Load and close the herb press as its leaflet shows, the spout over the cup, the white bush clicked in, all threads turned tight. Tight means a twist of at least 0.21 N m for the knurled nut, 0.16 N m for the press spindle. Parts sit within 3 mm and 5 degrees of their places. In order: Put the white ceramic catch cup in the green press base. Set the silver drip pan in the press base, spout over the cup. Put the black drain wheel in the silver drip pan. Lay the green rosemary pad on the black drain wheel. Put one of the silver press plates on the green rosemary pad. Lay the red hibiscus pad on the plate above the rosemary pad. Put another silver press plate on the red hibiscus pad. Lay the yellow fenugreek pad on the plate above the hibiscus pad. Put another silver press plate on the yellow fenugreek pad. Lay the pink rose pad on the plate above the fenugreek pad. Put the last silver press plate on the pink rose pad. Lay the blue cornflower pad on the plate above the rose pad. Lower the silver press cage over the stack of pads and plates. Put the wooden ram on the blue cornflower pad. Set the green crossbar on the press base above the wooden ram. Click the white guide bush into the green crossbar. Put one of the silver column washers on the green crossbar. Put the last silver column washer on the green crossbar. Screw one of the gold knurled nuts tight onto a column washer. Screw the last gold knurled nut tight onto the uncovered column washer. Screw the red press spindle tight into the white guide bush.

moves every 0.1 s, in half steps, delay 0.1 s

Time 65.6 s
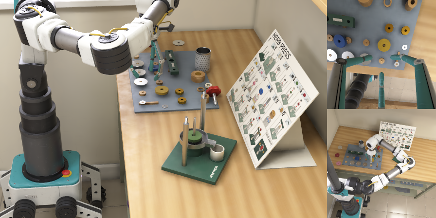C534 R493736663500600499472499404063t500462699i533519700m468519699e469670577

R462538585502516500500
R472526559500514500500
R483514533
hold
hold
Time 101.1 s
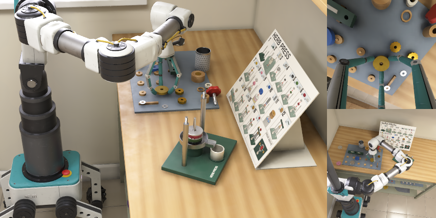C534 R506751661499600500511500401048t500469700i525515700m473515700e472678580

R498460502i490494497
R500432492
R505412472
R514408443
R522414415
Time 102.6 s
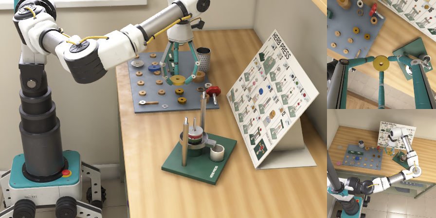C534 R519713615499600500511501401046t500470699i525514699m474515699e452669564

R531444379
R531458375
R531476375
R531498379e488496496
R526516397
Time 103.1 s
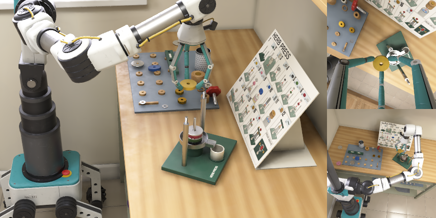C534 R526704589499600501511501401046t500470699i525514699m474515699e449667562

R519530423
R510528450498500498500
R505518476
hold
R498500500
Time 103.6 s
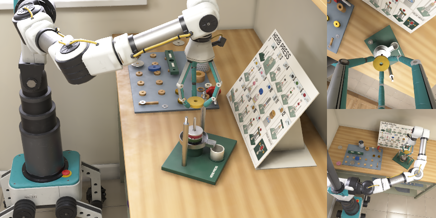C534 R530708573499600500511500401046t500470699i525514699m474515699e448668561

Rm510493497
hold
R498500504
R498514504
R496532502
R496552502
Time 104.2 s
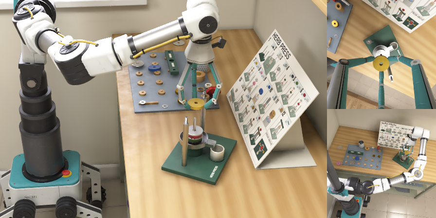C534 R530710573500600500511500401046t500470699i525514699m474515699e447669561

R496568500
R496578502
R498578502
R496568502
R496554502t500505499i493496498m507495498
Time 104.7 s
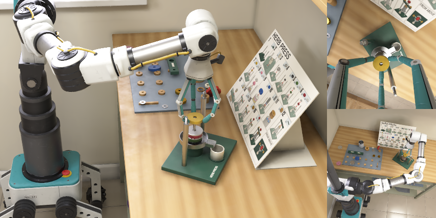C534 R530723573500600500511500401046t500470699i525514699m474515699e445673559

R496536504t500502500i497499500m503498500
R498518504t500499500i501500500m499500500
Rt500499500i501501500m499501500
R498500502t500498500i502501500m499501500
Rt500498500i502501500m498501500
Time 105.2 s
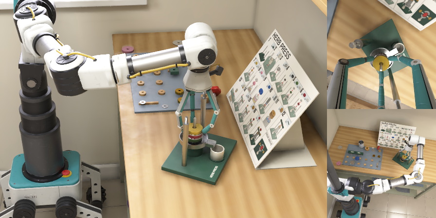C534 R530731573500600500511500401050t500468699i526515700m473516700e443675558

hold
Ri503502500
hold
R498482502
R498456502
R498422502
R498392504
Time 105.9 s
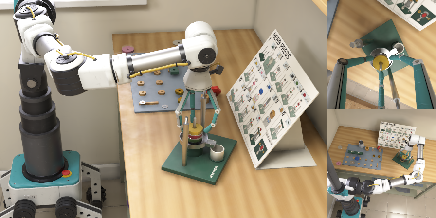C534 R530728573500600500511500401055t500466699i530517700m471517700e444674558

R493376514500498500500t500496500i503502500m496502500
R487372529500496500500
R478394559500494500500m497502500
R466430593500492500500
R457470618498490500500
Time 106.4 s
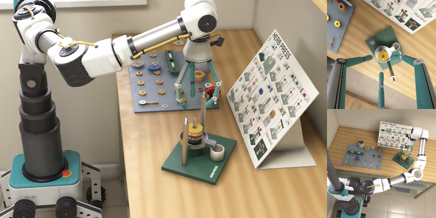C534 R528705579500600501513500401062t500462699i533519700m467519700e448668561

R450498632500488500500
R448518638500488502500
R448530638502490502500
R450536636502490502500
R450540634502490500500e516494509
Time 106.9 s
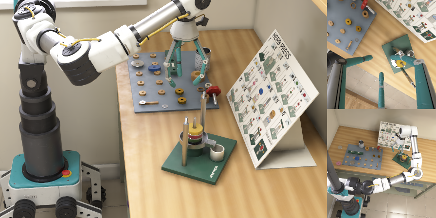C534 R520706603500600499520499402062t500462699i533519700m467519700e450669562

R450542634502490500500e521490515
R450542634502490500500e527492519
R450542634502490502500e537498526
R452542634502488502500
R450542634502488500500
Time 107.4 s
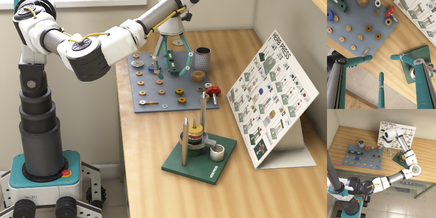C534 R511715630500600500527499404062t500462699i533519700m467519700e455668566

R450542634500488500500
R450542634500490500500
R450542634502490500500
R450542634502490500500e565502569
R450542632502490500500e567504579
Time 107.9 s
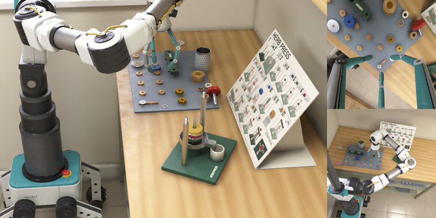C534 R502724657500600499535499406062t500462699i533519700m467519700e469668577

R450542632502490500500e566502587
R450544634502490500500e566506595
R450544634502490500500
R450542634500488500500
R453542630500488500500
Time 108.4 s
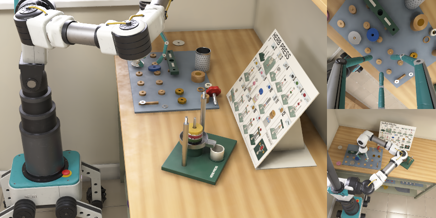C534 R491734687500600500542500409062t500462699i533519700m467519700e486668602

R453540626502490500500
R459536612502490500500
R464530593502490500500
R475520565502490500500e516508559
R485512535
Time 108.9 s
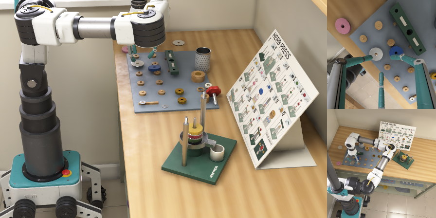C534 R483742710500600500549500413062t500462699i533519700m467519700e494671623

hold
hold
R498498502500500500500
hold
R498500502
R498518502
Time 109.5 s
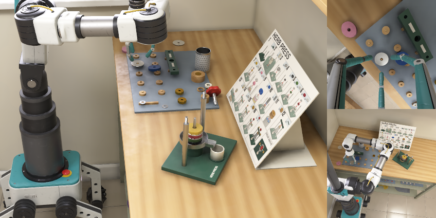C534 R482743713500600500551500414062t500462699i533519700m467519700e495671625

R500536502
R500548502
R500546502
R498532502
R496516502500498500500t500502500i497498500m502499500
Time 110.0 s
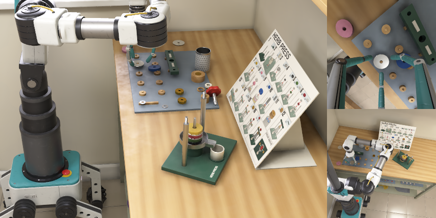C534 R483749713500600500551500414062t500462699i533519700m467519700e495675625

Rt500505500i496497500m504498500
R498500502500500500500i495497500m504498500
Rt500505500i495497500m504497500
Rt500505500i495498500m504497500
Ri495497500m504497500
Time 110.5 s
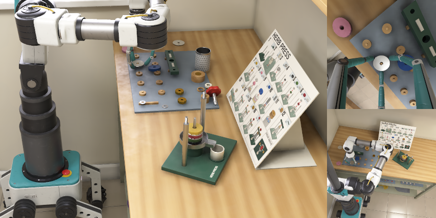C534 R483752713500600500551500414052t500468699i528516700m471517700e495676625

Rt500501500i498499500m502499500
Rt500504499i493495498m508496498
Rt500508498i489493497m512494497
R498484502
R498460502i489494497m510494497
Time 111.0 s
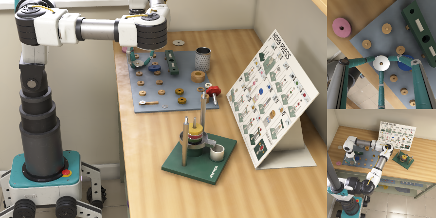C534 R483752713499600500551500414047t500470699i526514700m474515699e495676625

R502434488500502498500
R512418462500506498500
R523418429500508500500
R532432399500510500500e462470392
R539444382500510500500
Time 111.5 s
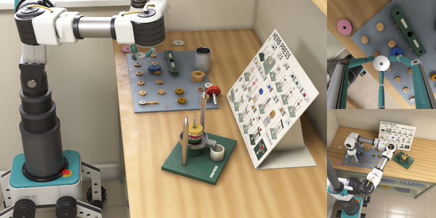C534 R485739706500600501548500412047t500470699i526515700m474515699e493670619

R541452372498510500500
R541456370498510500500
R543456370498510500500
R543456370498510500500
R543456370498512500500e424498395
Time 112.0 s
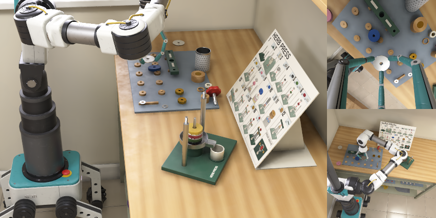C534 R494729679500600501542500409047t500470699i526515700m474515699e482668594

R541456370498512500500e422498403
R541456370500510500500e423502415
R541456370498510500500e425502423
R543456370498510500500
R543456370498510500500
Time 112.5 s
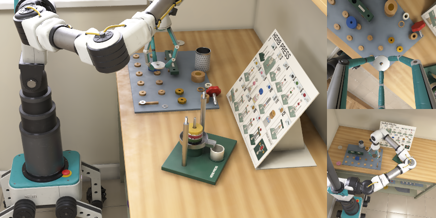C534 R504720649500600501534501406047t500470699i526515700m474515699e464668573

R543456370498510500500
R543456370498512500500
R543456370498512500500
R543456370498510500500
R543456370498510500500e461496474
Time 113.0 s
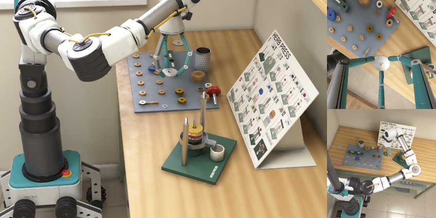C534 R513712625500600500527500404047t500470699i526515700m474515699e455668566

R541456370498510498500e465492483
R541458370498510498500
R541462370498510500500
R546470368498510500500
R543484370498512500500
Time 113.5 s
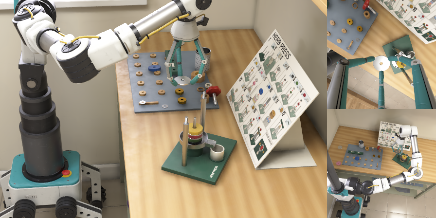C534 R522704598499600500520501402047t500470699i526515700m474515699e449667562

R541502374498512498500
R532520393498512498500
R523534423498510498500
R512534454498508498500
R505522480
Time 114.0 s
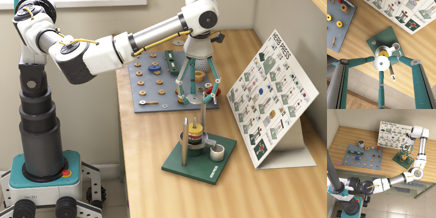C534 R530708574500600501512501401047t500470699i526515700m474515699e448668561

hold
hold
hold
hold
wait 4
R496510506
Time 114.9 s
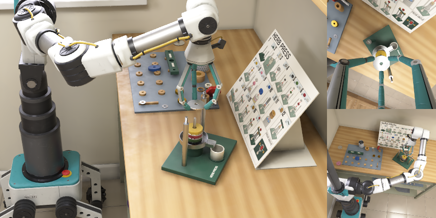C534 R530709573500600500511500401047t500470699i526515700m474515699e447669561

R496526506
R496548504
R496562502
R496570502
R498570504
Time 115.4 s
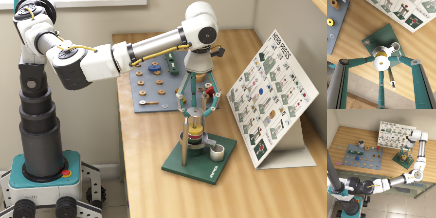C534 R530719574500600500511500401047t500470699i526515700m474515699e445672559

R498560504e492514494
R498548502t500506499i492495498m507495499e494512496
R498530502t500502500i497498500m502498500e498508498
R496516502t500499500i501500500m500501500e498504498
Rt500499500i501501500m500501500
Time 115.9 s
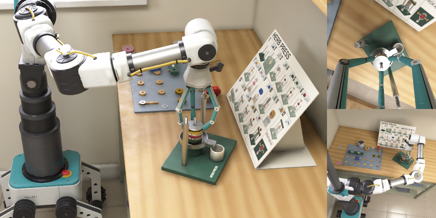C534 R530729574500600500511500401049t500469699i526515700m472515700e444674558

Rt500498500i502501500m499501500
R498498502t500498500i502501500m498501500
Rt500497500i502501500
Rt500498500i503502500
hold
R498482504
R498458504
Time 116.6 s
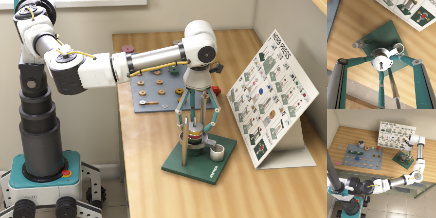C534 R530729574500600500511500401056t500466699i530518700m470517700e443674558

R498424504
R498392504
R491378516t500497500i502501500m497502500
R484380539
R473404571m498501500
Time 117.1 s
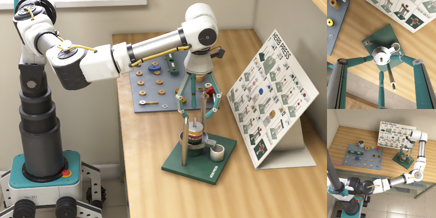C534 R530715574500600500511500401057t500465699i531518700m470517700e446670560

R462440603
R455476622e506492506
R452500634
R450516638
R450526638
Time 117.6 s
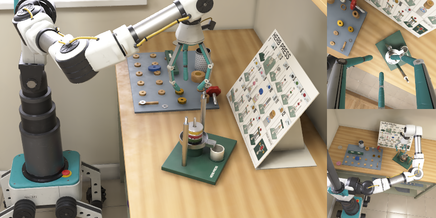C534 R524703593501600499511499401061t500463699i532519700m468519700e448667562

R450532636
R450532636
R450534636e531500519
R450534636
R450534636
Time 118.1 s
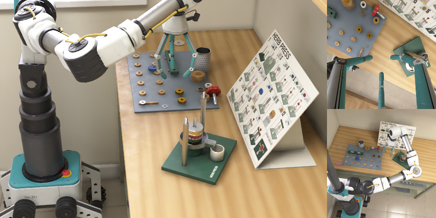C534 R514710621501600499511499401061t500463699i532519700m468519700e453668565

R450534636
R450534634
R450534636e558494552
R450532636
R450534636
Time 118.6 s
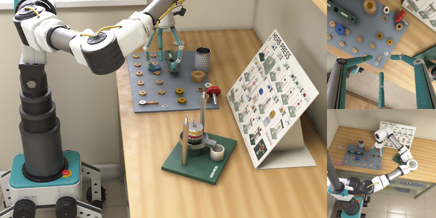C534 R505717649501600499511499401061t500463699i532519700m468519700e465667574

R452534634
R452534634
R450534634e564500589
R450534636e562496597
R450534636
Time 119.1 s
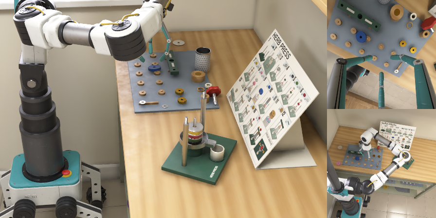C534 R495725679500600499511499401061t500463699i532519700m468519700e482665596

R450534636
R452534636
R450534634
R450534634
R450534634
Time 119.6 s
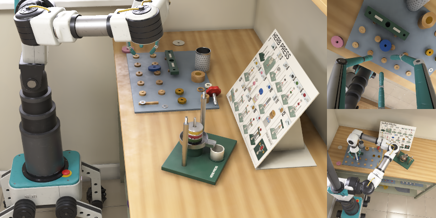C534 R486733706500600499511499401061t500463699i532519700m468519700e493665622

R452534634e521510633
R452534636e512510635
R450534632e505512632
R453534628e497514628
R459532612
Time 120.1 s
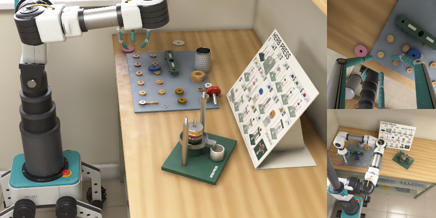C534 R477739731500600499511499401061t500463699i532519700m468519700e496667645

R466530591
R475524563
hold
R493506514
hold
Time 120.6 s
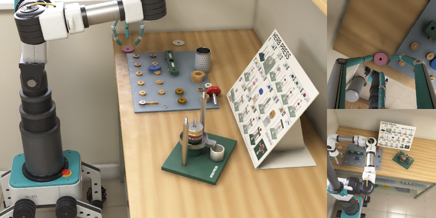C534 R471745749500600500511499401061t500463699i532519700m468519700e494669663

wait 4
R498500500
hold
hold
R498518502
R498538502
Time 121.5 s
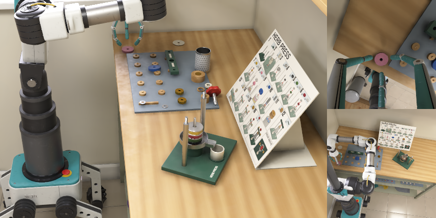C534 R471746749500600500511500401061t500463699i532519700m468519700e495670663

R498550502
R498546502
R498532502
R498518500500498500500t500502500i497498500m503499500
Rt500505500i495497500m505497500
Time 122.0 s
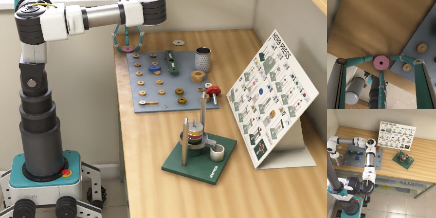C534 R471754749500600500511500401061t500463699i532519700m468519700e495674664

R498500502500500500500
R498500502500502500500t500505500i495497500m505497500
Rt500505500i495497500m505497500
Rt500505500i495497500m505497500
Rt500499500i495497500m501500500
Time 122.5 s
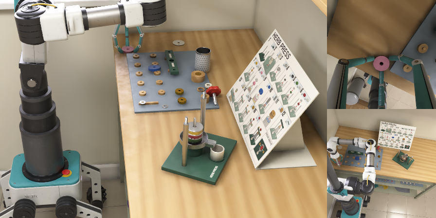C534 R471754748500600500511500401049t500469699i528516700m473516700e495674664

Rt500502499i496498499m504497499
Rt500507498i491495497m509494497
R498486502t500510498i489494497m512493497
R498462502
R502434488
R512420460
R523422429m511493497
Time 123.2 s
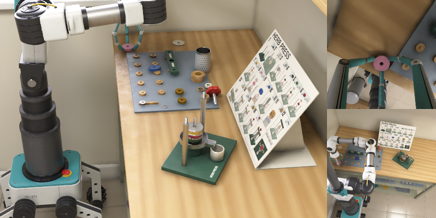C534 R472748748500600500511500401046t500471699i525515699m474515699e495670661

R534436399
R539452380
R541460370
R541464368
R544464368
